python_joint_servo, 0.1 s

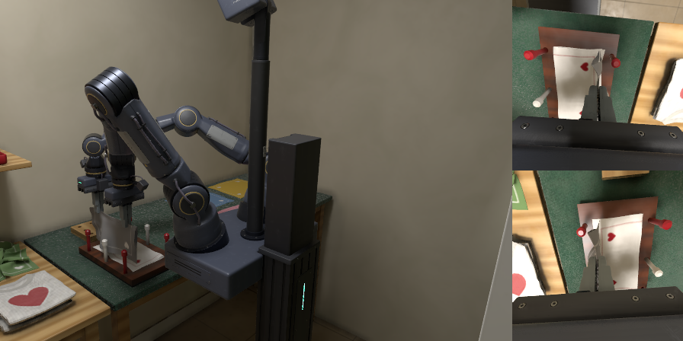R joints -45 76 11 45 -25 76 -122, 455 249 182, 0 0 -100, 0 -100 0, 2. L joints 62 15 64 135 -46 49 35, 296 247 179, 0 -1 -100, 0 100 -1, 2. Torso joints 572. Base. Camera -712 883 680, 59 -76 -27, -78 -62 4
right.servo_j([-0.780, 1.330, 0.196, 0.779, -0.429, 1.335, -2.125])
right.gripper.move(0.002)
left.servo_j([1.085, 0.256, 1.123, 2.353, -0.799, 0.864, 0.618])
left.gripper.move(0.002)
torso.move(0.572)
base.move(0.000, 0.000, 0.000)

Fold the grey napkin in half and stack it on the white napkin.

right.servo_j([-0.786, 1.366, 0.195, 0.749, -0.431, 1.324, -2.122])
right.gripper.move(0.003)
left.servo_j([1.074, 0.293, 1.073, 2.360, -0.867, 0.841, 0.642])
left.gripper.move(0.001)
